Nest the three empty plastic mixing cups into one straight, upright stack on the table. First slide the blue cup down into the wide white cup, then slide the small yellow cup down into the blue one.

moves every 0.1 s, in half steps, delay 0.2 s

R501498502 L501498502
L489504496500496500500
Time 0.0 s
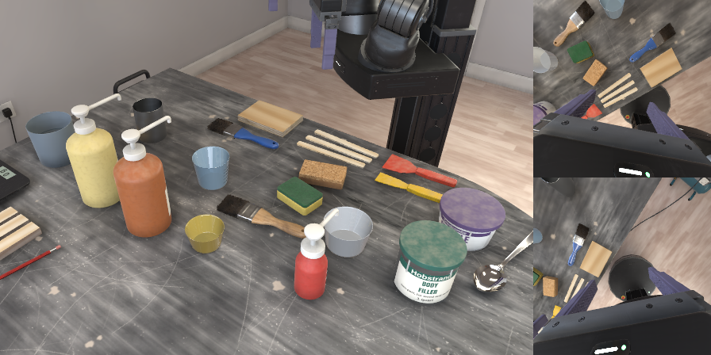C538 R501613590500600500485500599110e549535658 L531621518500600500485500599110e601533561

L472514485499492503500
L450524472497488504500
L430532464497484504500
R501500502 L421538459497480504500
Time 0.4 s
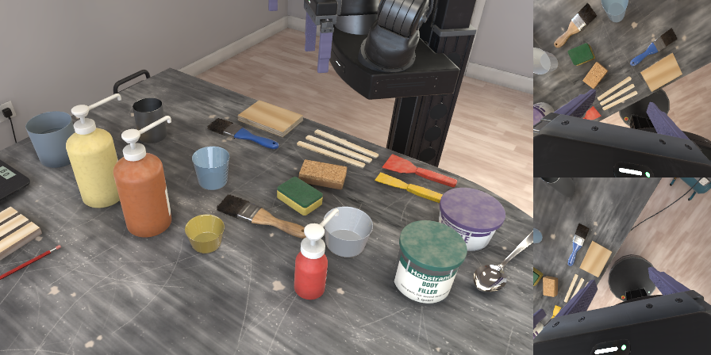C538 R501613590500600500485500599110e549535658 L527624516499600500481500598110e599532558

L418538456498480505500
L418540456496480506500
L416540457496480506500
L418542458496480506500
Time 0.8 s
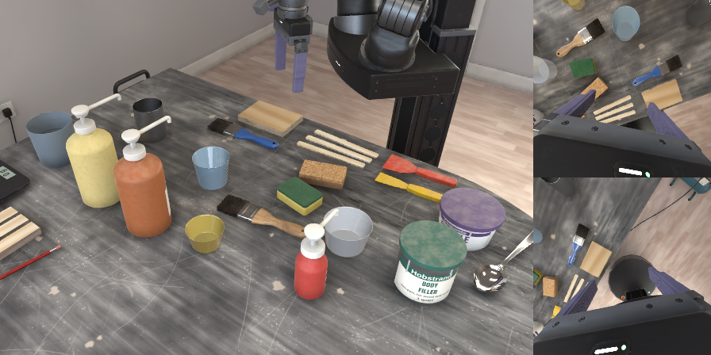C538 R501613590500600500485500599110e549535658 L510632506497600499467500594110e587535540

L420546457496480506500
L420548457496480506500
L421550459496480506500
L424554460495478507500
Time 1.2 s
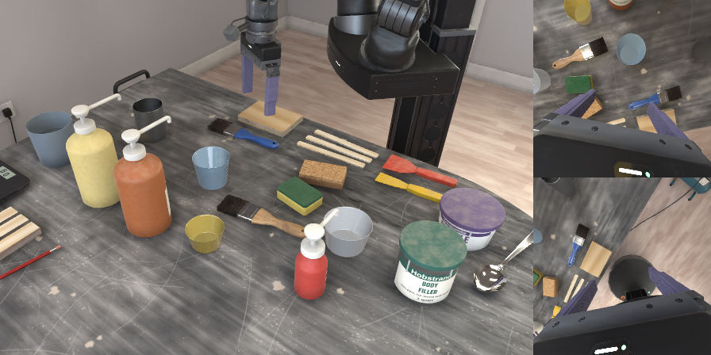C538 R501613590500600500485500599110e549535658 L492642497495600497453501588110e574545522

L425556462495478507500
L430556464495478507500e441562472
L439556468496478506500
L453546474496482506500
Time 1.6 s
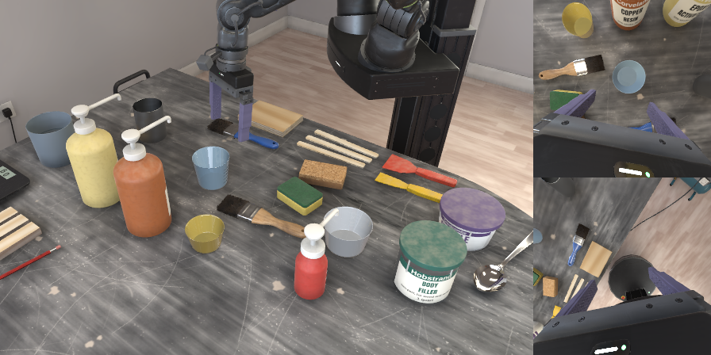C538 R501613590500600500485500599110e549535658 L475655488492599493439501579110e560558512

L470530484496488504500
L483516493497494504500
L492506497
L496500497498498501500
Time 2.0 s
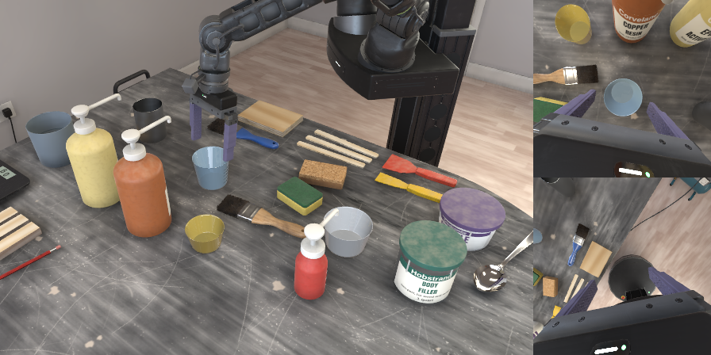C538 R501613590500600500485500599110e549535658 L466664483491599491430500571110e551568509

L500498500
hold
hold
hold
hold
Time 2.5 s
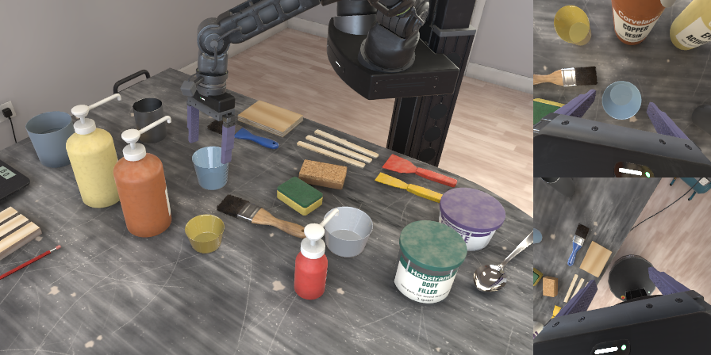C538 R501613590500600500485500599110e549535658 L465665482490599490429500571110e549570509

L502496504
L504496504
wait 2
L501500502
L502516504
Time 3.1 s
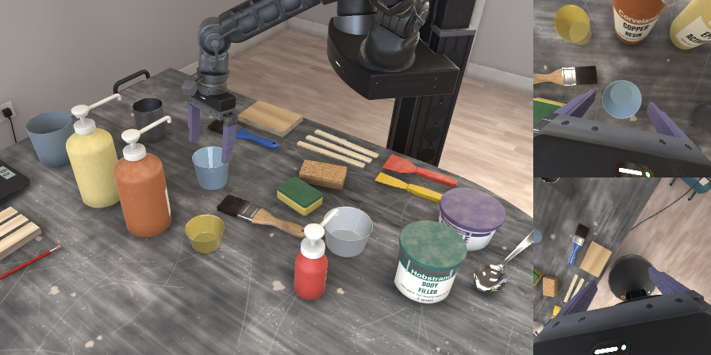C538 R501613590500600500485500599110e549535658 L465665482490599490429500571110e550569509

L503530505
L503532505
L502524504
L504514503
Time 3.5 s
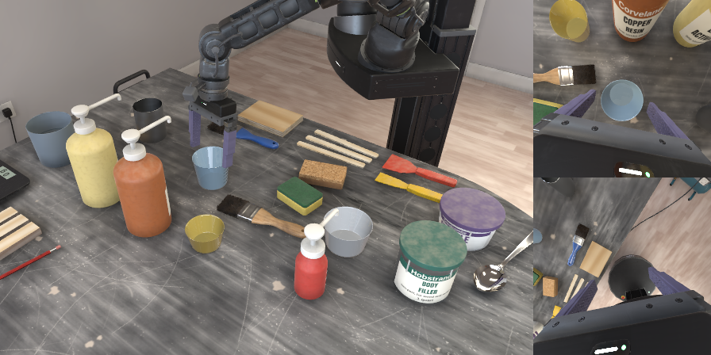C538 R501613590500600500485500599110e549535658 L465669483490599490429500571110e549570509

hold
L503500501
hold
hold
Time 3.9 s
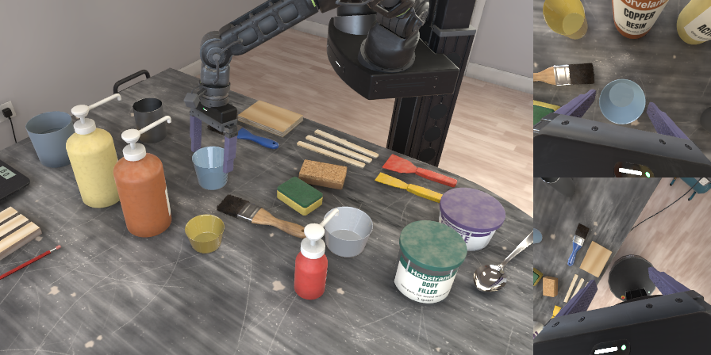C538 R501613590500600500485500599110e549535658 L466673483490599490429500571110e548572508

L502498504
L502498504500500500473
hold
hold
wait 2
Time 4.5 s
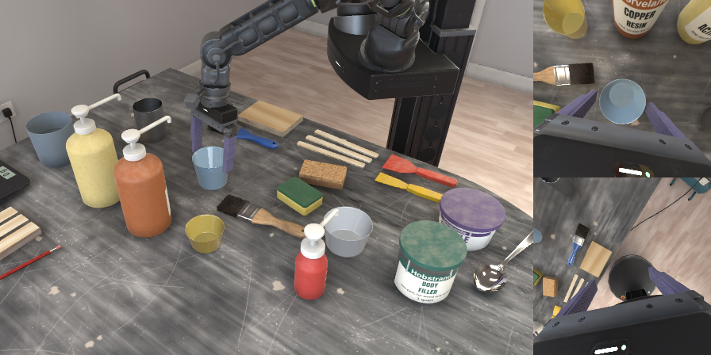C538 R501613590500600500485500599110e549535658 L466673483490599490429500571101e548572508

hold
L501494502
L501474502
L501450502501498502500
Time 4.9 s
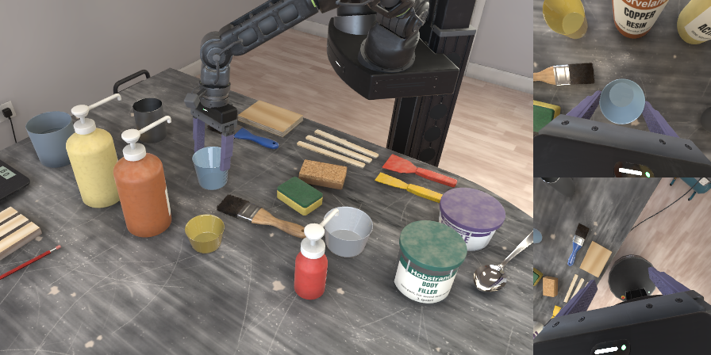C538 R501613590500600500485500599110e549535658 L466673483490599490429500571086e548572508

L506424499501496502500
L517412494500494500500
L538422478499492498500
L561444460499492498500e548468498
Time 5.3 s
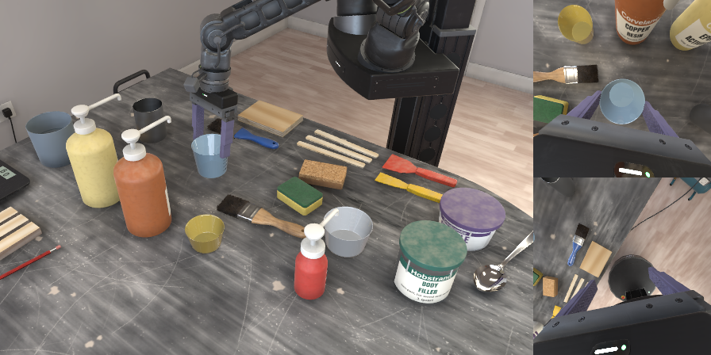C538 R501613590500600500485500599110e549535658 L467661483490599490428499569086e551567510

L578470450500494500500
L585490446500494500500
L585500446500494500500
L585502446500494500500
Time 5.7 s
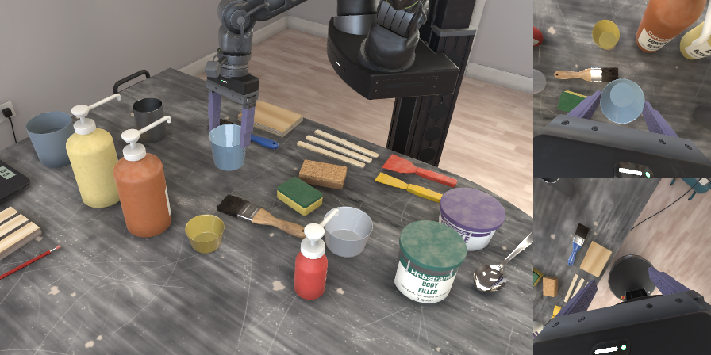C538 R501613590500600500485500599110e549535658 L480651473490599489424500565085e561559510

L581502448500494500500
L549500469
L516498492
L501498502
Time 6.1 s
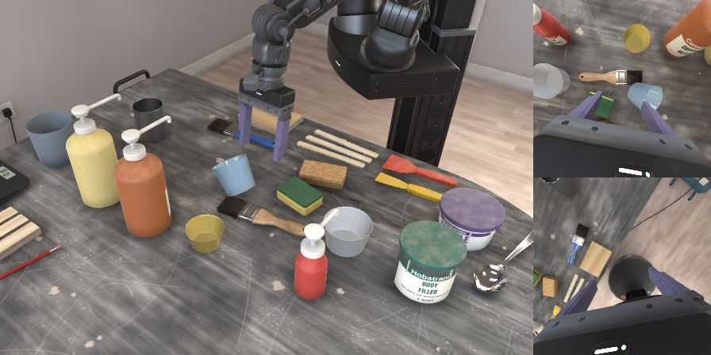C538 R501613590500600500485500599110e549535658 L498651462491599489421500562083e571554511

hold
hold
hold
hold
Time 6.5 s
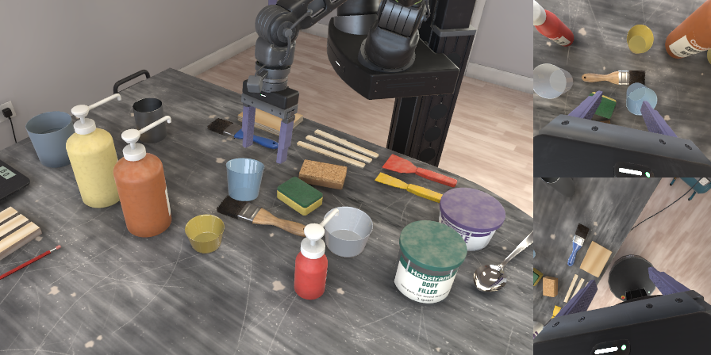C538 R501613590500600500485500599110e549535658 L498651461491599489421500562083e572554511

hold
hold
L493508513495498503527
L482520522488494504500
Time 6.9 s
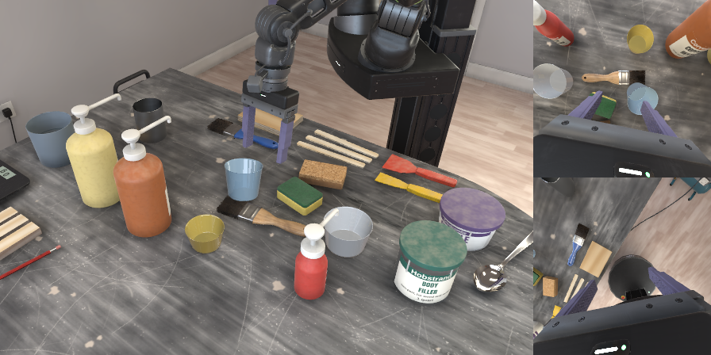C538 R501613590500600500485500599110e549535658 L498651461491599489421500562083e572554511

L471530532482492505500
L465538538476490505500
L466538539479490506500
L471530535481492507500
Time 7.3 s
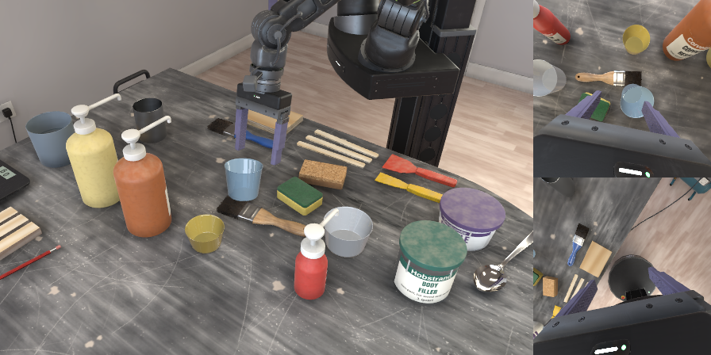C538 R501613590500600500485500599110e549535658 L493657466489597478419504558093e570553512

L480520523487494505500
L488512517492496502500
L496506509
L500502504498500501500
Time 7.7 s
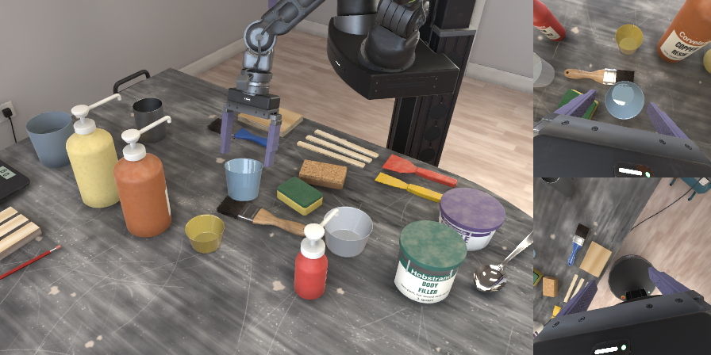C538 R501613590500600500485500599110e549535658 L487664472487593466415508552110e564553515

L501498502498500501500
hold
hold
L501498502
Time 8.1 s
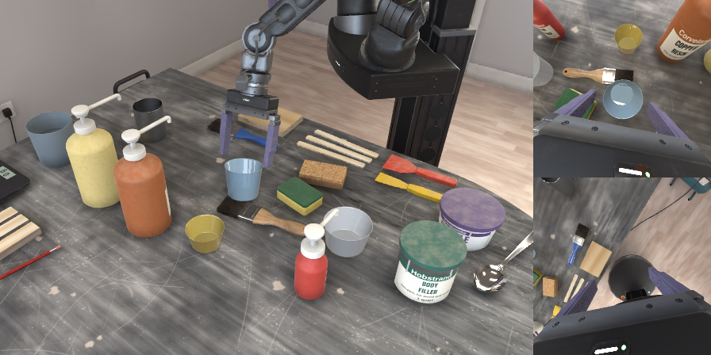C538 R501613590500600500485500599110e549535658 L487664473487593465415508552110e563553515

L501500502
L499514498
L497526495
L496528496502500499500
L498520496
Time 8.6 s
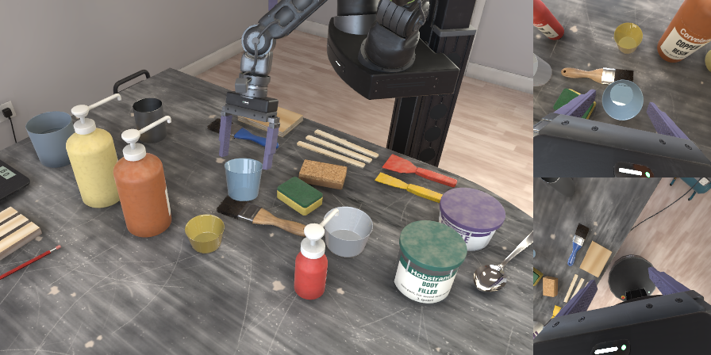C538 R501613590500600500485500599110e549535658 L486667472487593465415508552110e562554515

L499510498
L500504500
L501500502
hold
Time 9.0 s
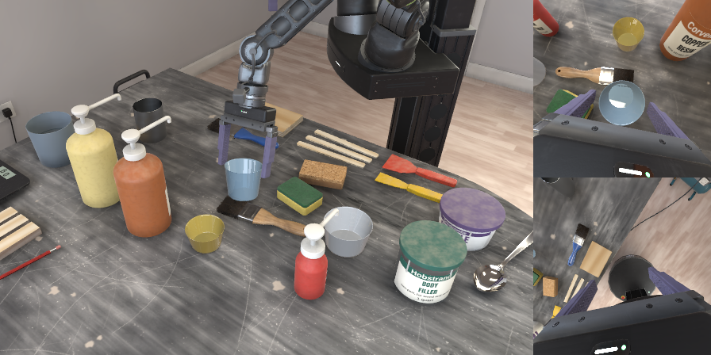C538 R501613590500600500485500599110e549535658 L485671471488593466415508552110e560557513

hold
L501498502500500500473
hold
hold
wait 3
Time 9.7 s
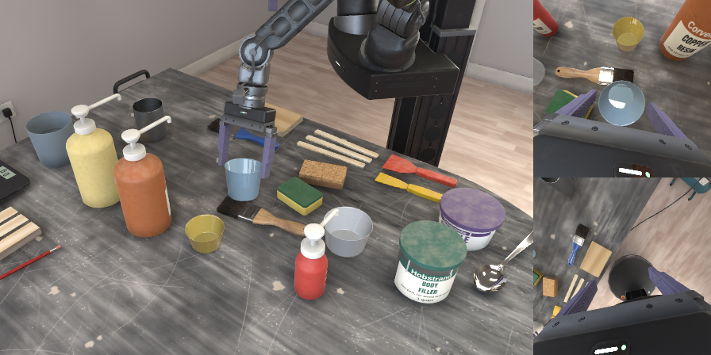C538 R501613590500600500485500599110e549535658 L485671471488593466415508552103e560557513

hold
hold
L502484504
L502462504502500499500
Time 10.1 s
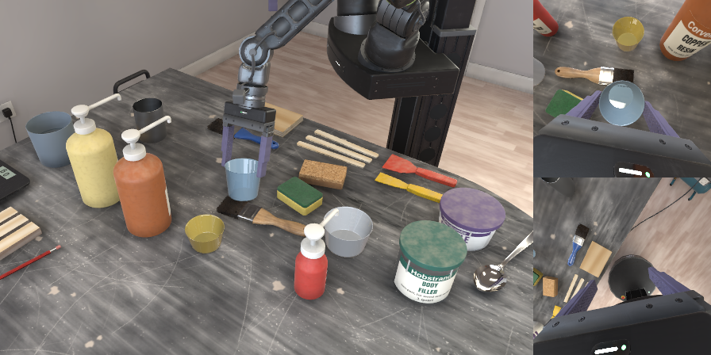C538 R501613590500600500485500599110e549535658 L485671471488593466415508552087e560557513

L504438500504500498500
L510416497508500498500
L524416486508500498500
L549434469510500497500
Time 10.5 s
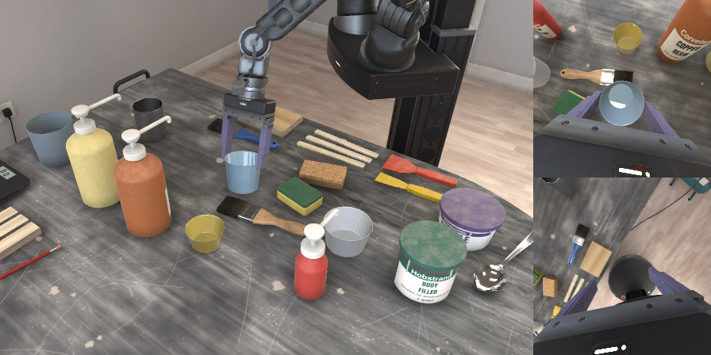C538 R501613590500600500485500599110e549535658 L486664471489594467415508552087e562555514

L569460454511500499500
L579484444508500498500
L585500442508500498500
L585504442508500498500
